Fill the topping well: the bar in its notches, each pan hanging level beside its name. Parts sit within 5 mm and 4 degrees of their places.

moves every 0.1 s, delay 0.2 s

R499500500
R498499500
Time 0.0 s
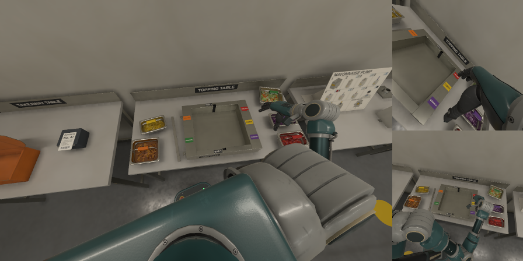C563 R589639336500600499462501592096t515488623i521606624m504606625r487607622l472604602e590615239

R494499503501499500500
R487497507501498501500
R479496513502496503500
R470493519503495504500
R462491523504493505500
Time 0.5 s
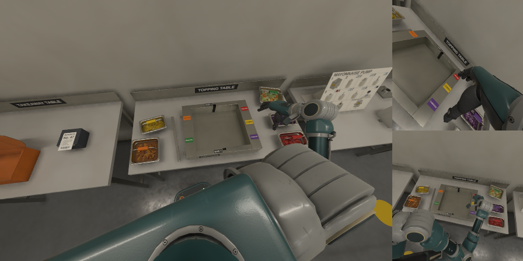C563 R587639337499600500461500592096t515488623i521606624m504606625r487607622l472604602e589615240

R454488526505492505500
R447484527505490506500
R440480527506489507500e498502535
R435476526506488507500e498500538
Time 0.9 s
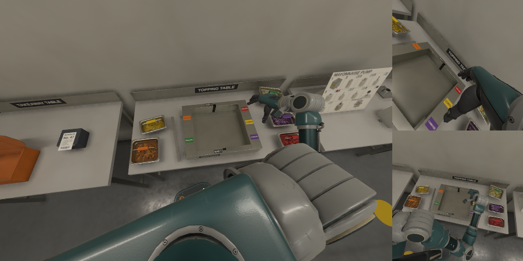C563 R573636346493600504453493588096t515488623i521606624m504606625r487607622l472604602e589617248

R430473523506487507500e497499541
R427469520506486506500e496497544
R426466515506485506500e495494545
R426464509506484505500e495490546
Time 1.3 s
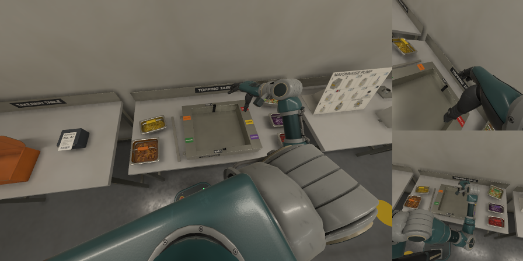C563 R548627357483598510440482578096t515488623i521606624m504606625r487607622l472604602e588618263

R428464502506484505500e496486545
R431465495505484503500e497483544
R435467490505485502500e497479543
R440470485504485501500e498476542
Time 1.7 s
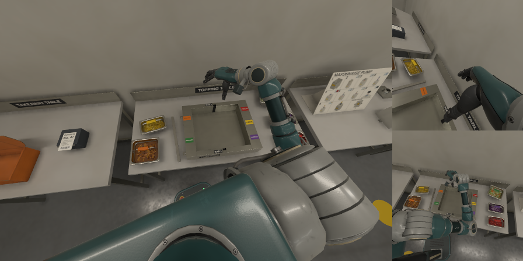C563 R518613361474596512427472562096t515488623i521606624m504606625r487607622l472604602e586614281

R447474481503486499500e499472539
R455479479502487498500e501469535
R462484478502489497500e502467531
R470490477501491496500e504466527
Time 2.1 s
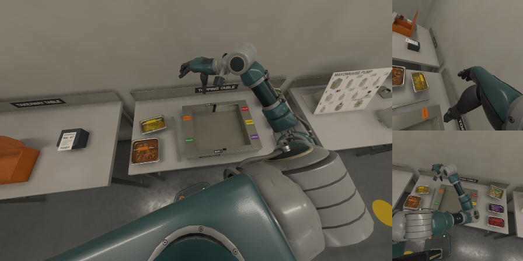C563 R494601357472595512416469544096t515488623i521606624m504606625r487607622l472604602e585604299

R477494478500492495500e505465524
R484497480499494494500e506465520
R490500482499495494500e507465516
R496503484499497493500e509466512
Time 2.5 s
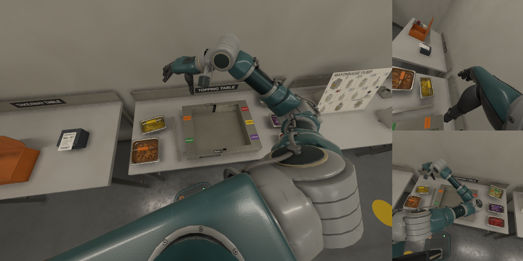C563 R482597348476597510409474532096t515488623i521606624m504606625r487607622l472604602e585591311

R500505486498499494500e509468508
R504505489498500494500e509471505
R506506491498501494500e510473503
R507506492498502495500e510476501
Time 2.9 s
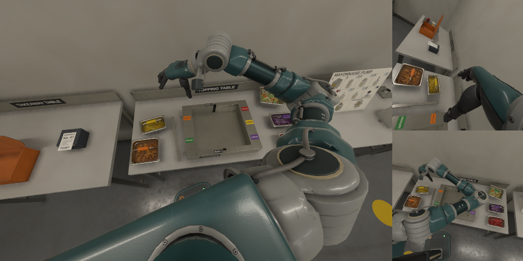C563 R480598342485599507405483528096t515488623i521606624m504606625r487607622l472604602e588577316

R508505493497502496500e510478499
R508505494497502496500e508480499
R508504496498502496500e508485498
R507504496498502497500e507489497
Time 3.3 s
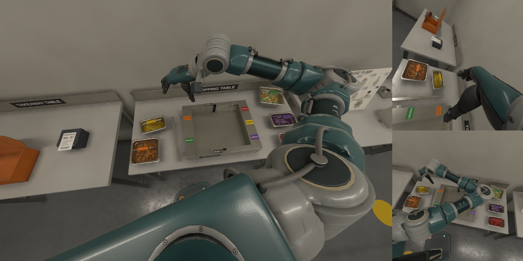C563 R484601339492600504405491530096t515488623i521606624m504606625r487607622l472604602e591567317

R506503497498502498500e506490497
R504502497499502499500e505492497
R502501498500501499500e504495498
R501500498
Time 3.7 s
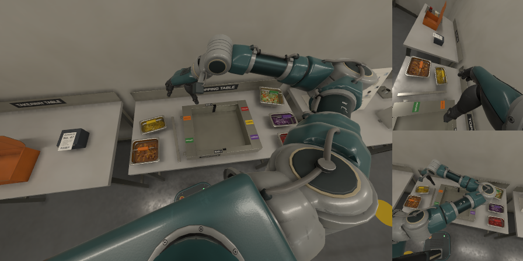C563 R487602338496600501406496533096t515488623i521606624m504606625r487607622l472604602e593562317

hold
hold
hold
hold
hold
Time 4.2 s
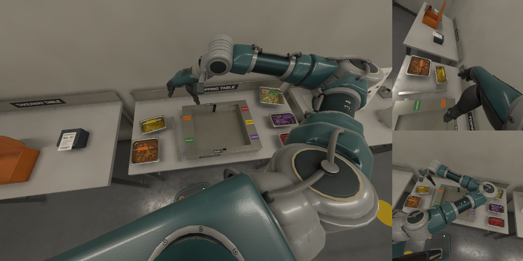C563 R488603338497600501406497534096t515488623i521606624m504606625r487607622l472604602e593561317

R498499497
hold
R498499497
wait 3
R500501498
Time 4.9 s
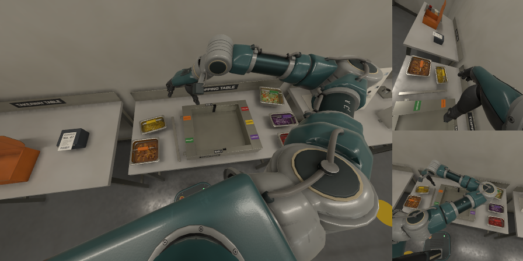C563 R488602338497600501406497534096t515488623i521606624m504606625r487607622l472604602e593561317

R500505498e502505498
R499511498e501511499
R499517498e501518499
R499521499e501521499
R499526499e502523498
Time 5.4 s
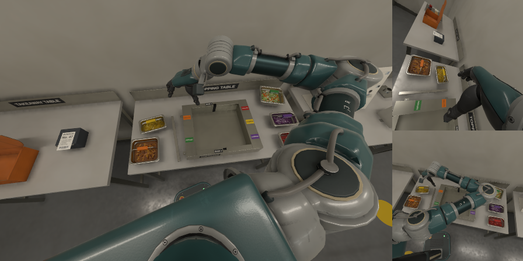C563 R488603338497600501406497534096t515488623i521606624m504606625r487607622l472604602e593560317

R499524498e502521498
R499520498e502519499
R499520498e502520499
R500522499e502522499
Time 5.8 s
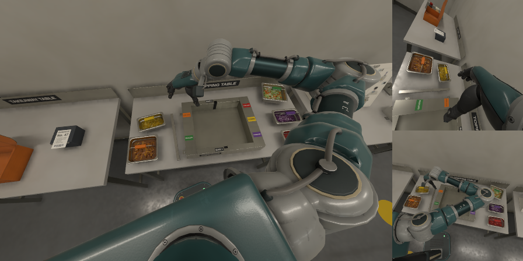C563 R488605338497600501406497534096t515488623i521606624m504606625r487607622l472604602e593561317

R500523498e502523499
R500524499e501524499
R499524498e501525499
R499524498e501525499
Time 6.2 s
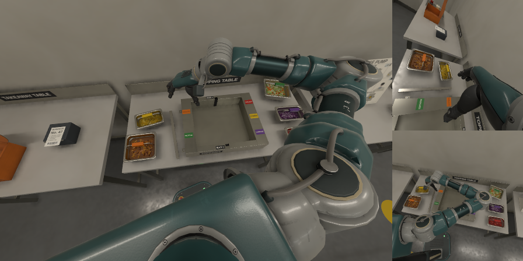C563 R488604338497600501406497534096t515488623i521606624m504606625r487607622l472604602e593560317

R499523498e501524499
R499523498e501524499
R499522499e501523499
R499522499e501522499
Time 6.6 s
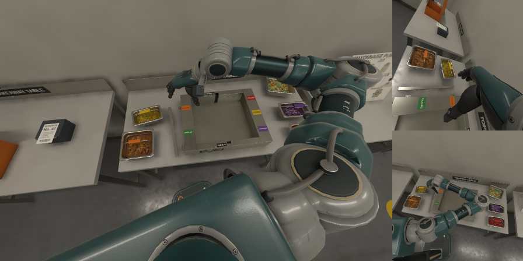C563 R488604338497600501406497534096t515488623i521606624m504606625r487607622l472604602e593560317

R499521499e501521499
R500520498e502521499
R500521498e502522499
R500523498e501523499
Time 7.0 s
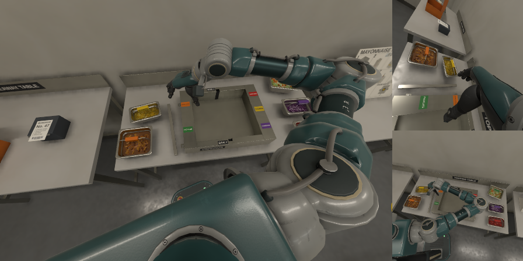C563 R488604338497600501406497534096t515488623i521606624m504606625r487607622l472604602e593561317

R499523499e501524499
R499520499e501522499
R499515499e501519500
R499509498e500513500
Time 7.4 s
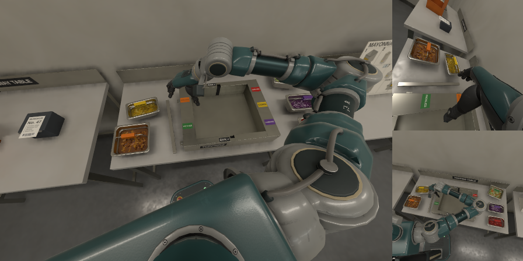C563 R488604338497600501406497534096t515488623i521606624m504606625r487607622l472604602e593560317

hold
hold
hold
hold
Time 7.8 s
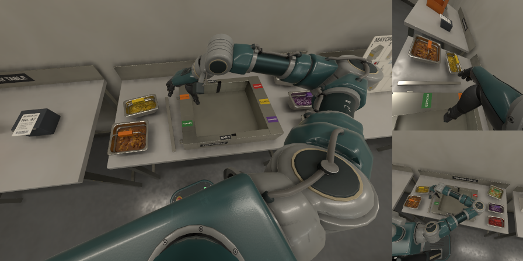C563 R488602338497600501406497534096t515488623i521606624m504606625r487607622l472604602e593561317

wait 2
Ri501500500r500489501l500498501
Ri502500500m501500500r500458494l502476507
Ri502500500m502500500r502437467l506446496
Rm502500500r503451448l507440468
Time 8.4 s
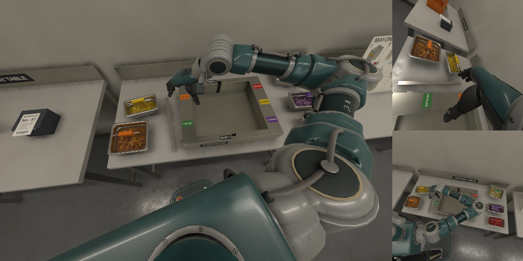C563 R488602338497600501406497534096t515488623i522605624m504606625r487598623l472602604e593561317

Rl505464455
Rl501491466
Rl500501485
Ri500498501r500501495l500501494
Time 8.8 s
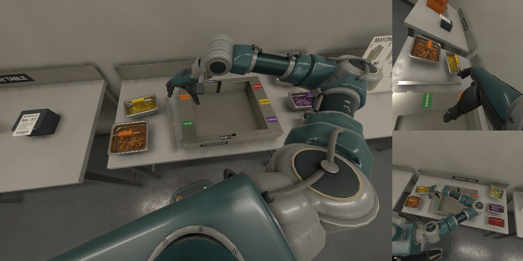C563 R488602338497600501406497534096t515488623i523606624m506606625r490539572l479537569e593561317

R496505499500498500500t500506501i500491501m500494500
R491513499500494500500t500511501i500486501m500488500
R483525498500489500500t500512501i501488500m500488500
R476535498500484500500t500512500i501490500m500488500
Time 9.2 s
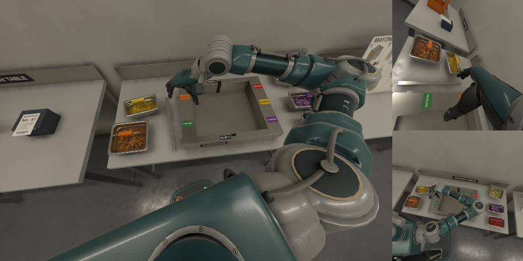C563 R487603338497600501406497533096t515489623i523602625m506605625r490540567l479539560e593561317

R471541498500480500500t500512500i500489500m500488500
R470542499500479500500t500513500i500489500m500488500
R470542498500479500500t500512500i500489500m500488500
R471542498501480500500t500511500i500489500m500488500
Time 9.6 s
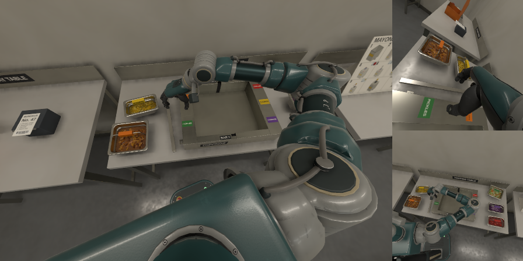C563 R478618337497600500400497509062t515508624i524583626m506586625r490540566l479539559e585568322

R474537498501482500500t500510500i500494500m500493500e470517510
R480528498501486500500t500502500i500496500m500495500
R488516499501492501500t500503500m500497500
R495507498t500503499i500496499m500497499
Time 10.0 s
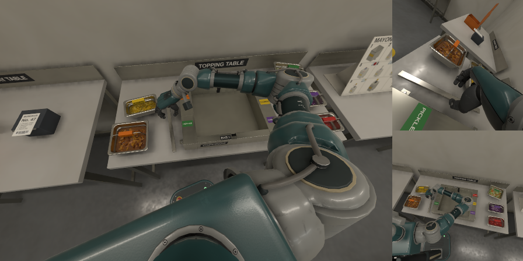C563 R467633337498600499401497483036t515521624i524572626m506573625r490540566l479539559e572577326

R499501499500499500500t501515497i499492498m500493498r500500498l500500498
Rt500502500i500499500m500499500r500501500l501500500
R499499499500500500500t500497501i500504501m500502501r500500501l500500501
Rr500500501l500500501
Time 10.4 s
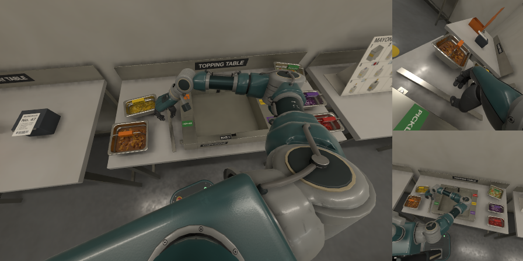C563 R465636337497600499403497478022t516529623i523565624m506567624r490540565l479539558e568579327

Ri500502500
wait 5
R500500499
hold
hold
R499501499
R500506500
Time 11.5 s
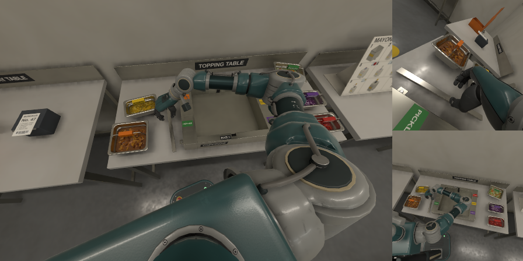C563 R465636337497600499402497478032t515524624i524570625m506570625r490540566l479539560e569579327

R500514500
R501525500
R501531500
R501528500
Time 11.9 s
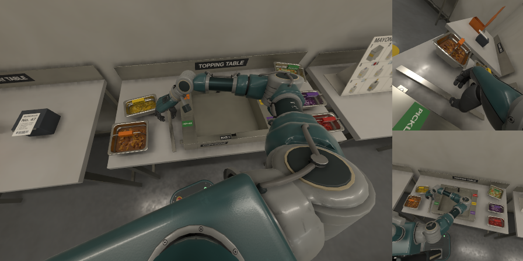C563 R465640337497600499402497478032t515524624i524570625m506570625r490540566l479539560e568580327

R500521499
R500515499
R500511499
hold
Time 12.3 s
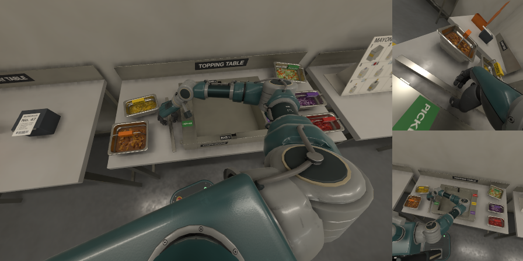C563 R466651337497600499403497478032t515524624i524570625m506570625r490540566l479539560e567585325

R500504498
Rt499500500
hold
Rt499500500
R500502498t499504500i500495500m500495500
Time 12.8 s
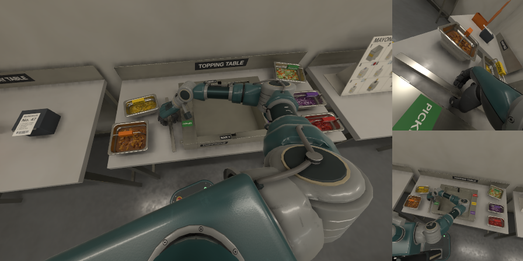C563 R465652338497600499402497478032t516523624i524570625m506570625r490540566l479539560e566586325

R500500498
R500499498i500495500m500495500
Rt500505500i500495500m500495500
Rt500504500i500495500m500495500
R500499499t500504500i500495500m500495500
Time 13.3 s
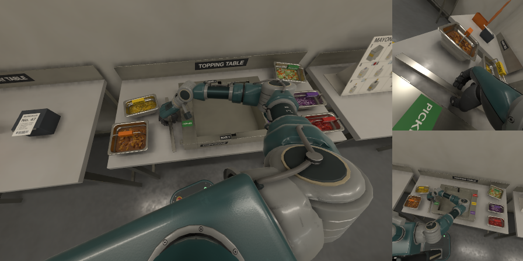C563 R466652338497600499402497478024t515526624i524565625m506565625r490540566l479539560e567585325

Rt500504500i500495500m500495500
Rt500502500m500494500
Rt501506498i499497499m500497498r500500499
Rt501514496i499495498m500495497r500500497l500500498
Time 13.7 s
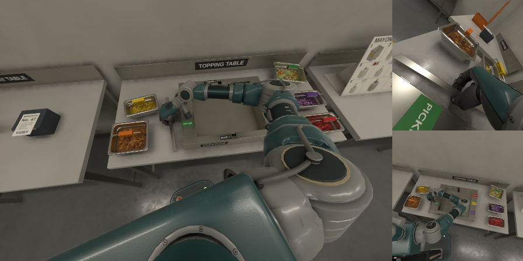C563 R466652338497600499403497478015t515529625i524560626m506560626r490540566l479539560e567585325

Rt502520493i499492496m500493495l501500497
Ri499492497r500500497
Rt502519494i498491497m499491496r500500497l501501497
Rr500500497
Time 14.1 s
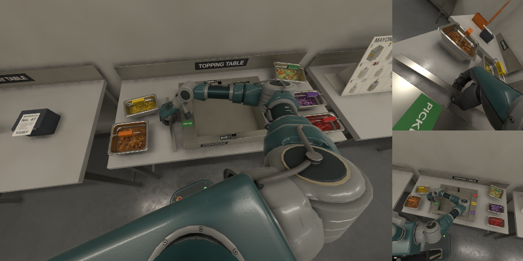C563 R466652338497600499402497478013t515531624i524559625m507559625r490540564l479539557e567585325

Rr500500497l500500498
R499498499r500500497l500500498
hold
Rr500501498l500501498
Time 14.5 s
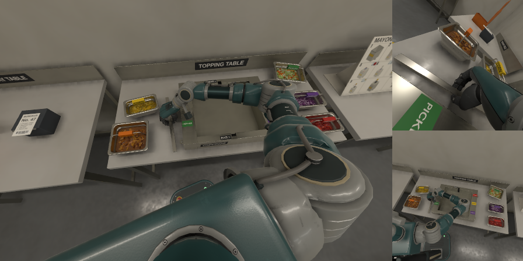C563 R466652338497600499403497478013t515531624i523559625m506559625r491540560l479540554e567586325

hold
hold
R499490498r499501499l500501499
R500479498
R501462499e507481506
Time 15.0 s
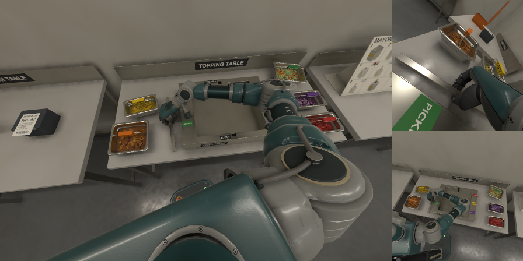C563 R466651338497600499403497478013t515531624i523559625m506559625r491541558l479541552e567585325

R505450500r500501499
R516446502500500502500
R529451504499500503500
R544465507498501504500
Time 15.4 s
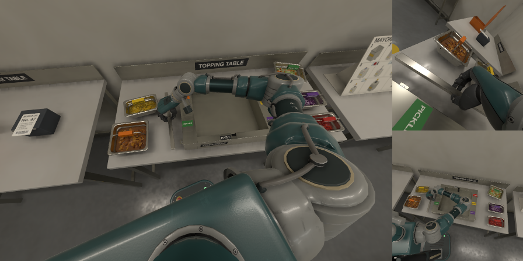C563 R466638338497600499402497478013t515531624i523559625m506559625r490542557l478542551e570579327

R552478509497502505500
R558492510497502506500
R559499511498502506500e543486468
R560504511498502506500e538485468
